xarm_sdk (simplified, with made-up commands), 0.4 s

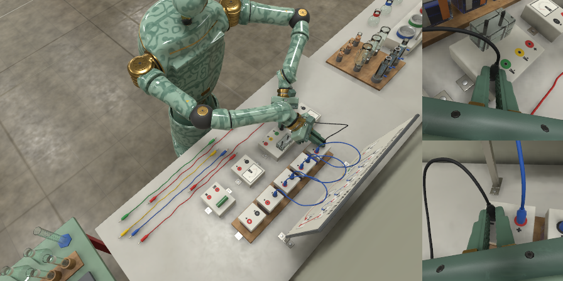R 754 83 885, 76 31 -57, 38 -92 0, 10. L 577 76 831, 49 -64 -59, -79 -61 1, 10. Base. Camera 935 -526 1854, -44 28 -85, 68 73 -11
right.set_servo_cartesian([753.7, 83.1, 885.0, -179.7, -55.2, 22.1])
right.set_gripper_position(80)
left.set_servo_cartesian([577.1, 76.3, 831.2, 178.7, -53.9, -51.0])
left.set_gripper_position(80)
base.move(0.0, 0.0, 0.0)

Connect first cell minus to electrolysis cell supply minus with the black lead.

right.set_servo_cartesian([754.2, 84.0, 885.6, -179.8, -55.5, 22.4])
right.set_gripper_position(3)
left.set_servo_cartesian([577.8, 76.4, 831.9, 178.3, -54.4, -50.6])
left.set_gripper_position(2)
